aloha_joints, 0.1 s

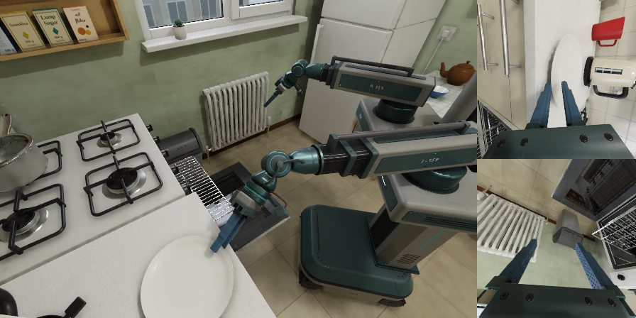R joints 20 2 8 0 -55 0, 564 -355 871, 53 -20 -82, 34 94 -1, 80. L joints 19 26 42 -44 -49 -34, 599 495 937, 45 71 -54, 28 47 84, 20. Torso joints 578. Camera 493 714 1441, 17 -71 -68, -98 -21 -2
[0.338, 0.026, 0.042, -0.767, -0.853, -0.586, 0.26, 0.344, 0.002, 0.008, -0.007, -0.966, 0.002, 1.00, 0.578]

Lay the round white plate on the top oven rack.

[0.342, 0.027, 0.043, -0.765, -0.849, -0.590, 0.25, 0.344, 0.002, 0.009, -0.007, -0.966, 0.003, 1.00, 0.578]
